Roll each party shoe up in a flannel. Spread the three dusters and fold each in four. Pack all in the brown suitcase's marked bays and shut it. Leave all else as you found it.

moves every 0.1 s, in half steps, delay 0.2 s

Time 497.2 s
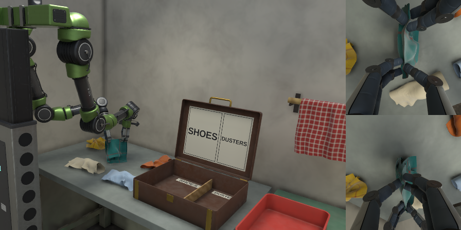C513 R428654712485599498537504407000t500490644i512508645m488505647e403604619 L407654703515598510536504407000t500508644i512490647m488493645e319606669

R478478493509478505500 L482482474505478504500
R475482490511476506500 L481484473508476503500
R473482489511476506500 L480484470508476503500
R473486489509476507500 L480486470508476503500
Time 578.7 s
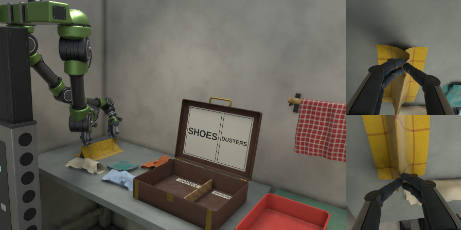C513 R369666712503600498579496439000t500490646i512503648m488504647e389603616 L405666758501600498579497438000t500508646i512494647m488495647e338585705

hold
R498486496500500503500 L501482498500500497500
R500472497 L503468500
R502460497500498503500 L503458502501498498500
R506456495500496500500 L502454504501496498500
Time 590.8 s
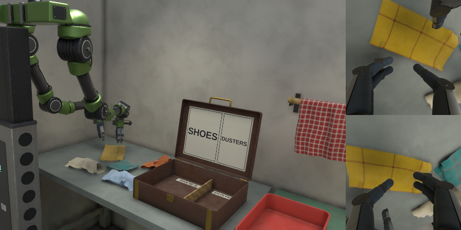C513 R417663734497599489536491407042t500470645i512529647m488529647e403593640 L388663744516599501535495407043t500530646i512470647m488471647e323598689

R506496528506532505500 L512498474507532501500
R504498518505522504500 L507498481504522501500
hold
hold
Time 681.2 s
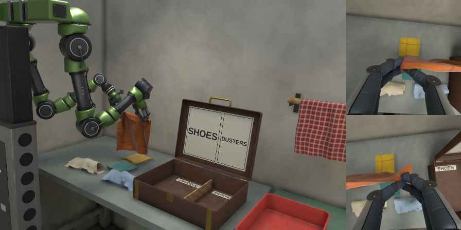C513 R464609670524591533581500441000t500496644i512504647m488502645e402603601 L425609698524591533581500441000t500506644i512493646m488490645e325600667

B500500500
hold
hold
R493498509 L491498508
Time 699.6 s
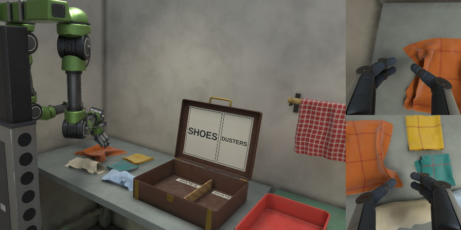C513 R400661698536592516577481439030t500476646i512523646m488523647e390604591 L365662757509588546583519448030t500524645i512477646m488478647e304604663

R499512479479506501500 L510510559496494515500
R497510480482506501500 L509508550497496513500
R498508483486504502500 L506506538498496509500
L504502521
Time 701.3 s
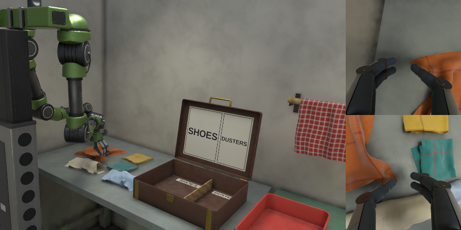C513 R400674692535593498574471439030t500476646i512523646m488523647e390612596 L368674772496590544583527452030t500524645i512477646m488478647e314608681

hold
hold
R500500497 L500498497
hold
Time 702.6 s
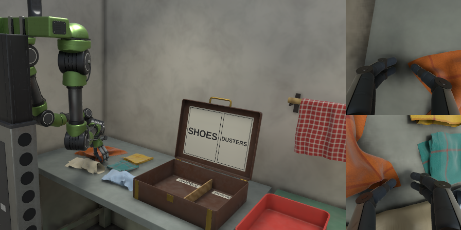C513 R400683692535593499574471439030t500476646i512523646m488523647e390620596 L368683772496590544583527452030t500524645i512477646m488478647e314616681

Rt500499500
Lt500500501
R501502498 L501502498
L500502500
L500504500
L499504502
R500502497t500499500 L502502507t500502500
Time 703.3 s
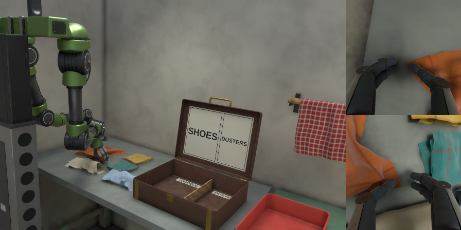C513 R400683692535594499574471439029t500476645i512523646m488523647e390620596 L368684772496590544583527452029t500523645i512477646m488478647e314616681

R501502496 L506502512
R499502494 L509500515
R501502493 L510500513t500503501
R499502492 L512498514
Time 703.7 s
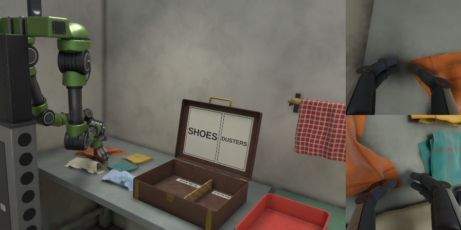C513 R400683692535594499574471439029t500476645i512523646m488523647e390620596 L369684773496590544583527452028t500523645i512477646m488478647e314616683

R499502492t500498501 L512498514502500501500
R499502492498500499500 L512498514t500503501
L511498516
R499502492 L511496516
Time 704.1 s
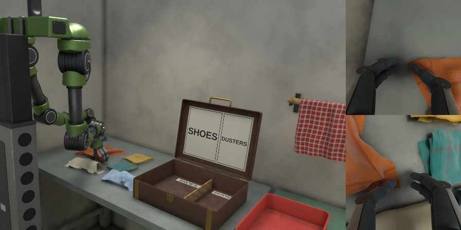C513 R400683691535594499574471439029t500476645i512523646m488523647e390620595 L370683776496590544583527452029t500524645i512477646m488478647e316615685

R499502492 L509498515
R499504492 L510498513
R499504492 L511500516t500501500
R499502492 L511500516
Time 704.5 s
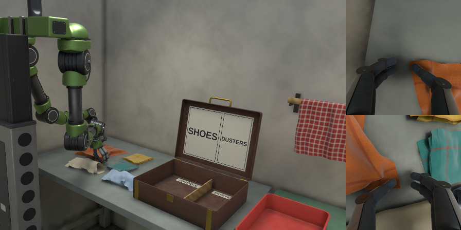C513 R400683691536593499574471439030t500476645i512523646m488523647e390620594 L372683779496590544583527452031t500525646i512477646m488478647e318614688

R499502489 L509502517
L511502519t500501500
R499504492 L511504519t500501500
R501504493 L511502516t500501500
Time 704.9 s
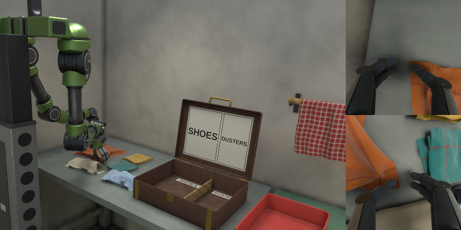C513 R399683690536593499574471439030t500476645i512523646m488523647e390620594 L374683782496590544583527452030t500525646i512477646m488478647e320612692

R499504492 L510500513
Rt500498501 Lt500501501
hold
hold
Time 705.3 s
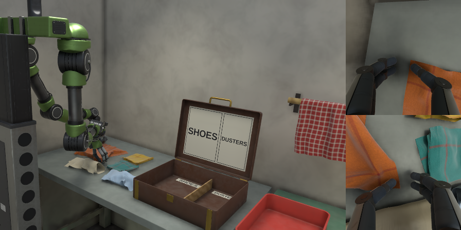C513 R399683689536593499574471439030t500476645i512523646m488523647e390620593 L376684785496590544583527452029t500524645i512477646m488478647e322610695

hold
hold
R501490496 L500484500
R501474498 L498468496t500502500
R510458513501500498500 L490454480499500502500t500501500
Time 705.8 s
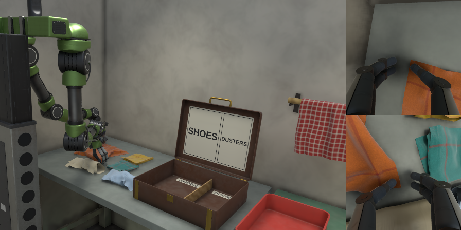C513 R399683689536593499574471439030t500476646i512523646m488523647e390620593 L376683785496590544583527452029t500524646i512477646m488478647e322610696

R518450529504500498500t500501500 L478450460498500503500
R530458546506500495500t500501499 L466458439495500504500t500499500
R534470557508500493500 L459470428494500505500
R541482565508500493500t500501499 L459480423494498505500
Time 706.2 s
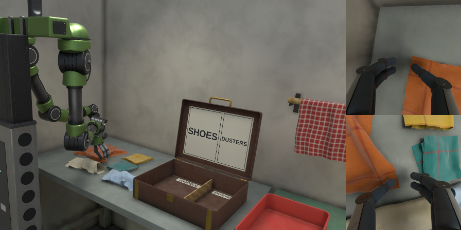C513 R401677692536593500574471439031t500475646i512523646m488523647e390620594 L374676781495590543583528452031t500525646i512477646m488478647e320612692

R541484567509500495500 L459484423494500505500
R541484567509500495500 L457484421494500505500
R543484566509500495500 L457484421494500505500
R543488566508500493500 L456488420495498506500
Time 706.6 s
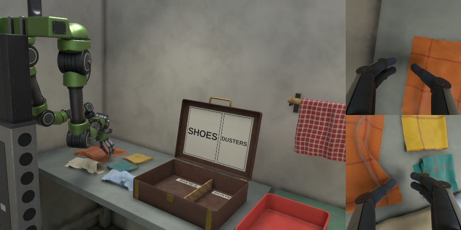C513 R408673703540592504573471438030t500476645i512523646m488523647e391620603 L367673768493592540582528451030t500524646i512477646m488478647e314616681

R543494566508500493500 L456494420496498505500
R541502567 L456504420
R541508567 L454512422
R541514567 L454516422
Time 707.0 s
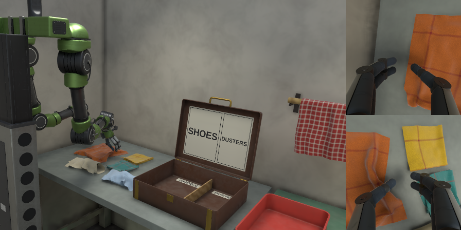C513 R416672715543590508572472436030t500476645i512523646m488523647e393618613 L359671755490592537582529450030t500524646i512477646m488478647e308619670

R541518565 L453518423
R541520565 L454518422
R539518563 L456518426
R534514554 L462516435
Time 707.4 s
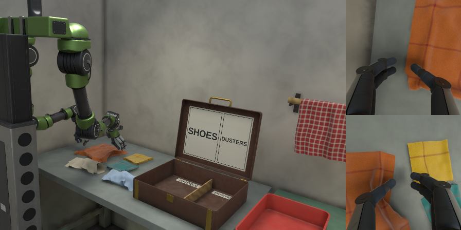C513 R423675727543590508572471436030t500476645i512523646m488523647e396615625 L351674741490592537582529450030t500524646i512477646m488478647e300620657

R525510542 L471512450
R514506524 L483506469
hold
hold
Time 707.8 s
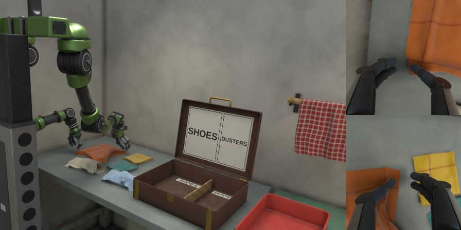C513 R429677737543590508572471436030t500476645i512523646m488523647e399609636 L345676731490592537582529450030t500524646i512477646m488478647e293619645

R501498498
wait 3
R501502496 L498504496
R505506494 L495508494
R510512490 L490514490500502500500
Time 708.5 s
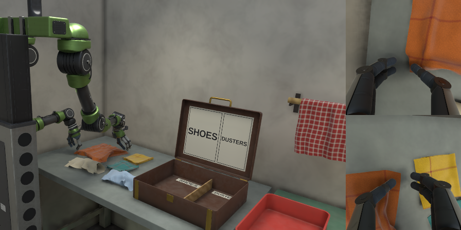C513 R429678737543590509572472436030t500476645i512523646m488523647e400609638 L345677730490592537582529450030t500524646i512477646m488478647e292618644

R514516488502502501500 L489518489
R513520487 L489524489
R510520490 L492526491
R506518495 L495522494
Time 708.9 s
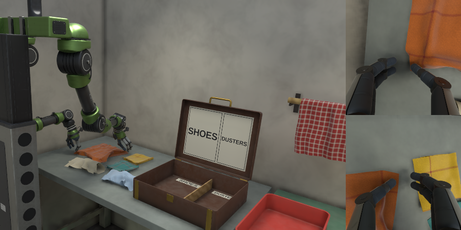C513 R431680736543590509571472436030t500476645i512523646m488523647e400609637 L343679729490593537581529450030t500524646i512477646m488478647e292618643

R502516497 L497516498
L498510499
R500504497501500498500
R500500497
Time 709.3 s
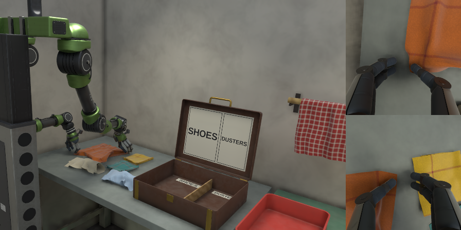C513 R432683735543590509571472435030t500476645i512523646m488523647e401609637 L343683728490592537581529450029t500524646i512477646m488478647e291618642

Lt500501500
hold
Rt500500501 Lt500502500
hold
R501502498t500499501
R501502498
L498502499t500502501
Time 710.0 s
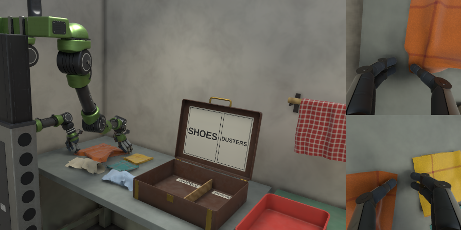C513 R432683735543590509571472435029t500477646i512523646m488523647e401609637 L343683728490593537582529450029t500523645i512477646m488478647e291618642

R504500501 L496502502
R509500505 L494502505
R511500509t500498500 L492502507499500502500t500502501
R511498509 L491502508
R508498509 L493500509t500502501
R509498507 L493500509
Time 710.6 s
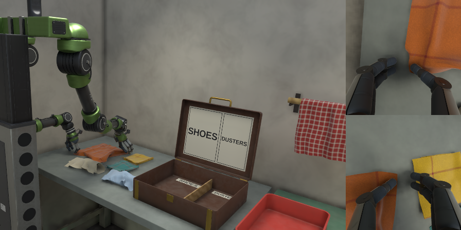C513 R433683736543590509571472435029t500477646i512523646m488523647e401608638 L342683729490593537582528450029t500524645i512477646m488478647e292618642

R508498509 L493500509t500502501
R511496509 L491500508
R510496510 L491500508
R511498509 L491500508
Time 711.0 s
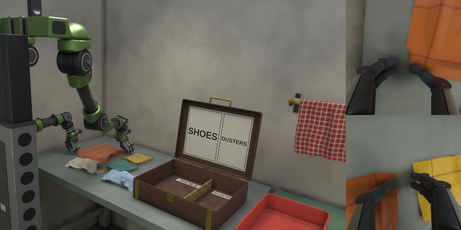C513 R435683738543590509571472435030t500476645i512523646m488523647e402607640 L341683731490593536581528449030t500524646i512477646m488478647e293618643

R511498509t500501500 L491498508
R511500509 L491500508
hold
L498500503
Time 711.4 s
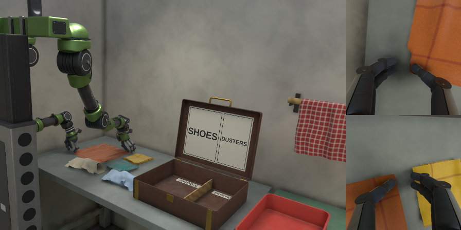C513 R437683740543590509571472435031t500475646i512523646m488523647e403605643 L339683732490593536581529449031t500525646i512477646m488478647e294618643

R501500498
Lt500500499
hold
R500496497t500495500i500504500m500504500 L500498497t500503499i500496500m500496500
R500484497 L500484497t500504500m500495500
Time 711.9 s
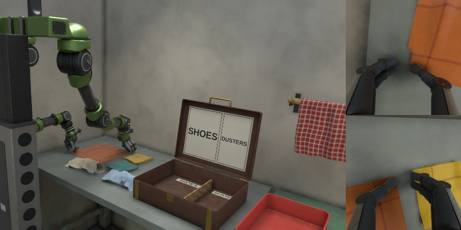C513 R438683740543590509571472435030t500476645i512523646m488523647e404604644 L339683733490593536581529449031t500525646i512477646m488478647e294619644

R498468496t500494500m500504500 L503470500t500505500i500496500m500496500
R483456482500498503500t500498500 L516456512498500499500t500502500
R468452466499498507500 L530452526497502498500
R454460449498496509500t500501500 L548458539494502495500t500499500
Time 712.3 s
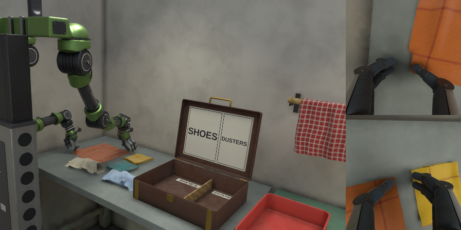C513 R437680740543590509571472435038t500471646i512527646m488526647e404605643 L339680733490593536581529449039t500529645i512474647m488473647e294619644

R444470442499496512500 L557468547494502495500
R439480438499496512500 L561476552492502494500
R439482438499496512500 L562480553493504492500
R441484436499496512500 L562480553493504492500
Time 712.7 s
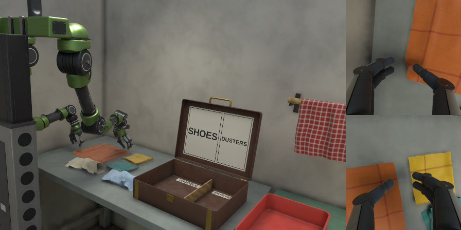C513 R429674732538592510574476437039t500471646i512527646m488527647e401611633 L347674740492594533581525448039t500529645i512473647m488473647e298620652

R439484435499496512500 L562480553494504495500
R439484435499496512500 L562480553494502495500
R439484435497496513500 L564482552494502495500
R438484437497496513500 L564482552493504492500
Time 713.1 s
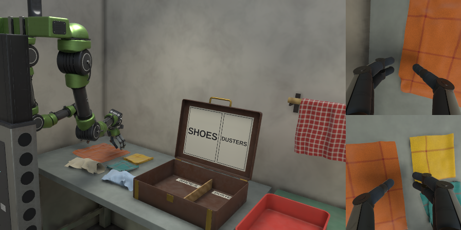C513 R419671721531594510577481439038t500471646i512527646m488527647e397615622 L358671750496596529581520445038t500528645i512473647m488473647e304620665

R436486443497496513500 L566482549493504492500
R428488452497498513500 L569484541492502494500
R423490466497498513500 L574486532491502493500
R417494484497498513500 L579488518489502494500
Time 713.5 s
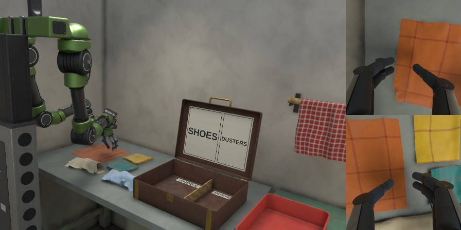C513 R408669711524597510580486441038t500471646i512527646m488527647e394618611 L369668759500597525581514443038t500528645i512473647m488473647e312617678

R414498500499498512500 L581488507489502494500
R415500512499500512500 L582490495489500494500
R415502518499500512500 L583492491488500493500
R414502520499502512500 L584494486488500493500
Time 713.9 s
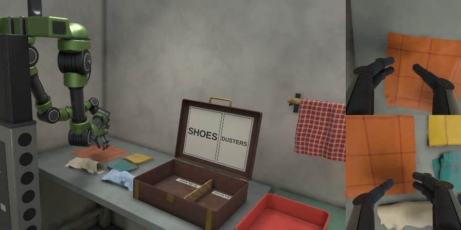C513 R393668709517598509581491442038t500471646i512527646m488527647e392619607 L383666762504598519581508441038t500528645i512473647m488473647e320613688

R417502519499500512500 L581494487488500493500
R429500516499500512500 L569496485489500494500
R445500513 L551496489494500495500
R465500506 L532496492
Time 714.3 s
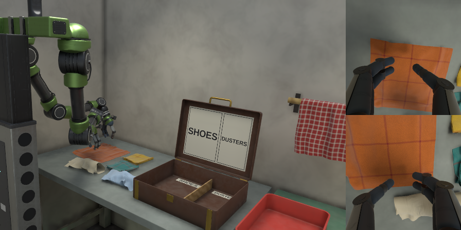C513 R379669712510599507581496442038t500471646i512527646m488527647e390618611 L398665760507599511581501441038t500528645i512473647m488473647e327609694

R483500502500500503500
L502498497498500499500
hold
L498498499
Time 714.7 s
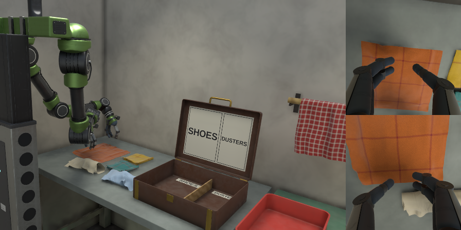C513 R373669714508599507581498442038t500471646i512527646m488527647e389618613 L403665759509599509581498441038t500528645i512473647m488473647e331607696

L498500499
R497506498499502502500 L500506500499500502500
R494514498498502503500 L502518501498500503500
R488524496496504505500 L503532502496502505500
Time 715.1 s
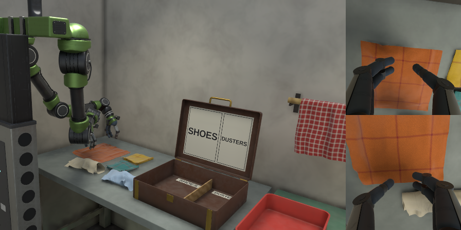C513 R373669714507600507581498442038t500471646i512527646m488527647e389618613 L403665759509599508581498441038t500528645i512473647m488473647e331607697

R484534498494504505500 L505544504492504507500
R484540498494504505500 L506550505492504507500
R484542498494504505500 L506552505492504507500
R490542497496504505500 L505552504494502505500
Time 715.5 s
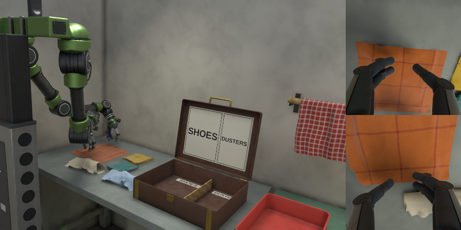C513 R371673713505600504580499440038t500471646i512527646m488527647e389618614 L404671760506600505580498440038t500528645i512473647m488473647e333604699

R492542497 L502548501
R497536498 L500542500
R497528498 L500532497
R500516497 L500518497500500500500
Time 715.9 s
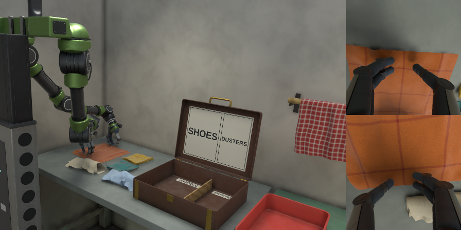C513 R369681713502600501579499438038t500471646i512527646m488527647e388617616 L404681761503600501579498439038t500528645i512473647m488473647e338599706

hold
hold
hold
hold
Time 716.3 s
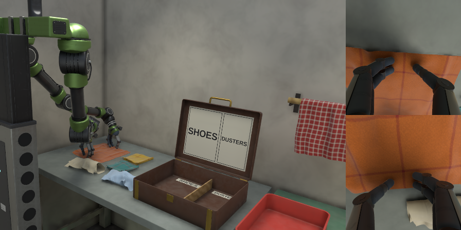C513 R369684713502600501579499438038t500471646i512527646m488527647e388617616 L405684761503600501579498439038t500528645i512473647m488473647e339596708

R498498499
hold
hold
R498498499
hold
hold
R501500498 L500500497
R502502497 L501502496
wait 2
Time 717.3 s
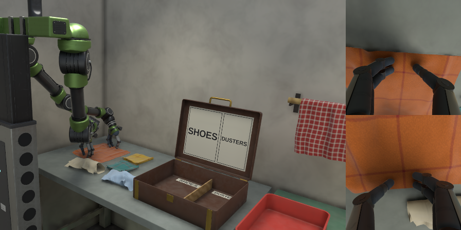C513 R369684713502600501579499438038t500471646i512527646m488527647e388617616 L405684761503600501579498439038t500528645i512473647m488473647e339596708

hold
hold
hold
R501498498
L500496497
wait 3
R500500497
R500502497 L498500499
R500504497 L498504499
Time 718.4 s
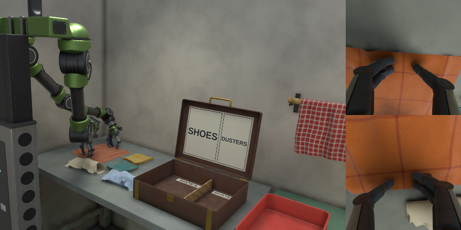C513 R369684713502600501579499438038t500471646i512527646m488527647e388617616 L405684761503600501579498439038t500528645i512473647m488473647e340596708

R500506497 L498506499
R501506498 L500506497
R501508498 L498508496
hold
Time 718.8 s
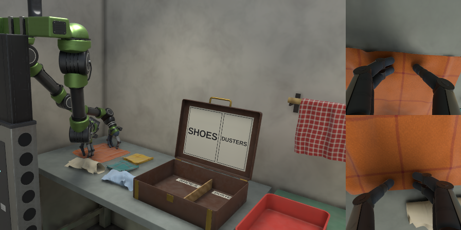C513 R369685713502600501579499438038t500471646i512527646m488527647e388617616 L405685761503600501579498439038t500528645i512473646m488474646e340596708

hold
R501506498 Lm500499501
hold
Li500499501
R500504497
Lm500498501
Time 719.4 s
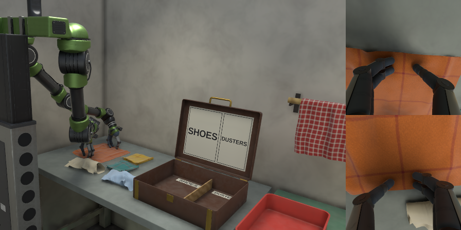C513 R369685713502600501579499438038t500472645i512527646m488527646e388617616 L405685761502600501579499439038t500528645i512473646m488474646e340595709

Rt500501500
hold
Li500499501
Rt500504500i500496500m500496500 L498506496t500496500i500503501m500502501
Rt500505500m500495500 Li500504501m500504501
R501506498i500496500 L498504496t500496500i500505500
Rt500505500i500496500m500496500 Lt500496500i500505500m500505500
Rt500504500i500496500m500496500 Lt500496500i500505500m500505500
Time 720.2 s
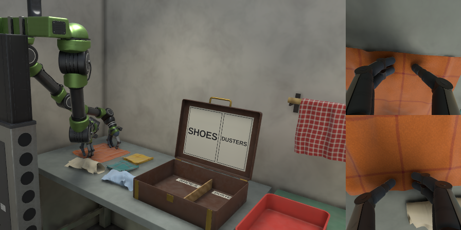C513 R369685713502600502579499438032t500476645i512524646m488524646e388617616 L405685761502600502579499439033t500525645i512476647m488475646e340595709

Rt500504500i500496500m500496500 Lt500496500i500505500
Rt500504500i500496500m500496500 L499506494t500496500i500504500m500504500
Rt500504500i500496500m500496500 Lt500496500i500504500m500504500
Rt500504500i500496500 Lt500496500i500504500
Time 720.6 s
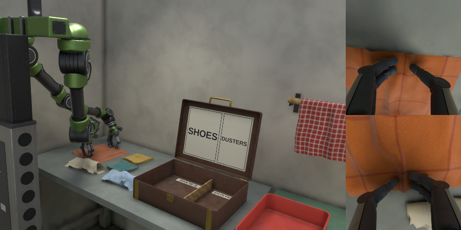C513 R369685714502600502579499438023t500480645i512520646m488520646e388617616 L405685761502600501579499439024t500521645i512481646m488480646e340595709

Rt500504501i500496501m500497501 Lt500496500i500504500m500504500
Rt500504501i500496501m500497501 Lt500496500i500504500
R501506496t500504501i500495500m500497501 Lt500496501i500504501m500503501
Rt500505500i500494499m500496500 Lt500496501i500504501m500503501
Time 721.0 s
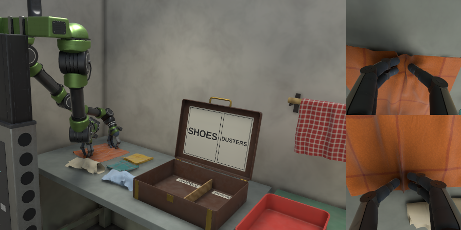C513 R369685714502600502579499438014t500485645i512516647m488517646e388617616 L405685761503600501579498439017t500517645i512484646m488484646e340595709

Rt500505500i500494499m500495500 Lt500496501i500504501m500503501
Rt500505500i500495500 Lt500495500i500505500m500504500
Rt500505500i500495500m500496500 Lt500494500i500505500m500505500
Rt500505500i500495500m500496500 Lt500494500i500505500m500505500
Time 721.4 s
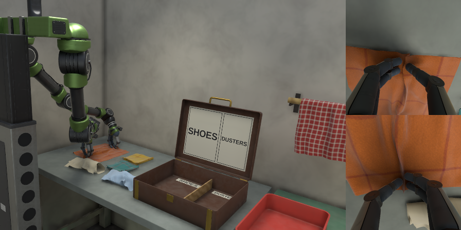C513 R369685713502600502579500438003t500491645i512510646m488512646e388617616 L405685761503600501579498439008t500513646i512489647m488487646e340595709

R501506496t500505500i500494500m500496500 Lt500499500i500505500m500505500
Rt500500499m500495500 Li500505500m500505500
Rt500499499i500493499m500495500 Li500506500m500505500
Ri500498499m500495500 L497506498i500506500m500505500
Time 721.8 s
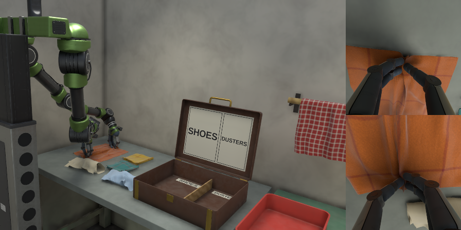C513 R369685713502600502579500438000t500493646i512507648m488509647e388617616 L405685761503600501579498439000t500509646i512493647m488491647e340595709

R500506497i500499499m500495500 Lm500506500
Rt500501500m500495500 L498506496m500506499
Rm500495500 Lt500496498i500504498m500503498
Rt500504499i500496499m500498499 Lt500490496i500507496m500506497
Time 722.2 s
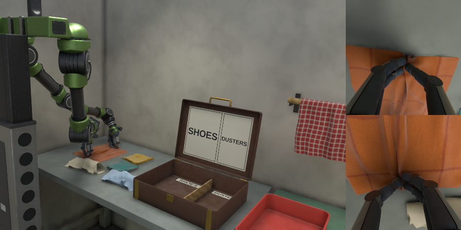C513 R369685713502600502579499438000t500490646i512506647m488505647e388617616 L405685761503600501579498439000t500512646i512497648m488495647e340595709

Rt500509496i500492497m500494497 Lt500485494i500511495m500509496
Rt500514493i500488495m500491495 Lt500485493i500511494m500510495
R501504496t500514493i500488494m500490495 Li500511495
R501504496
Ri500489495
R498506496
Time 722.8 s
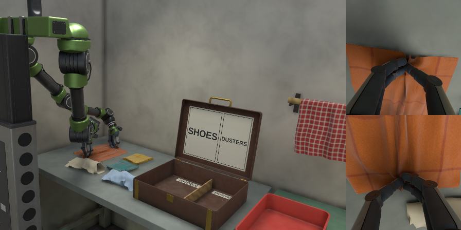C513 R369685713502600502579499438000t500491645i512504647m488504646e388617616 L405685761503600501579498439000t500508645i512498647m488496646e340595709

hold
hold
R501506496
L498506496
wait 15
R501498496496498502500 L498496496499500504500
R501486496493496502500 L498484499498500506500
R500474497 L500472497t500488495
